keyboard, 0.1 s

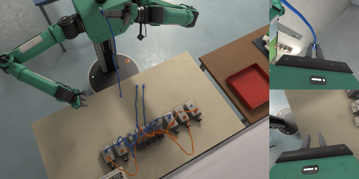R -318 1208 473, 36 93 12, 31 0 -95, 28. L -119 624 627, -98 -16 -12, 19 -90 -39, 13. Base. Camera 1389, 0 91 42, 100 1 0

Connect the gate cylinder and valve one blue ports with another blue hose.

L> a20 f15 s5 x13
